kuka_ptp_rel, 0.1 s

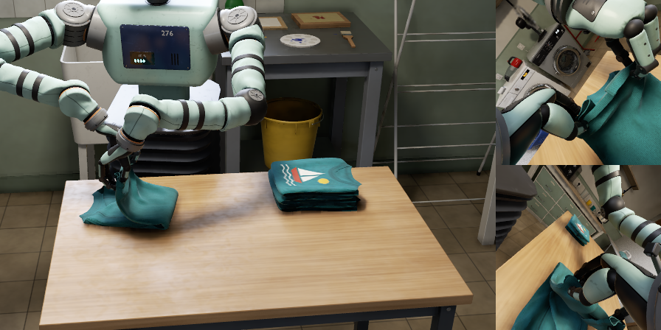R joints 76 60 -80 123 88 -38 3, 388 -37 107, 8 14 -99, 7 99 14, 4, tips 13 33 103, 18 49 105, 3 50 104. L joints 71 23 -50 78 104 -92 -4, 510 -31 106, 1 14 -99, 0 99 14, 3, tips 14 -34 103, 18 -49 104, 3 -49 104. Torso joints 238. Base. Camera 2002 331 941, -89 -3 -46, -5 100 2

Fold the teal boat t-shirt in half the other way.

R: PTP_REL {A1 3.17, A2 -1.71, A3 -0.51, A4 -0.34, A5 0.62, A6 -1.29, A7 3.29}
R: GRIP(0.0)
L: PTP_REL {A1 0.01, A2 2.24, A3 1.04, A4 1.81, A5 2.26, A6 -0.98, A7 0.30}
L: GRIP(0.0)
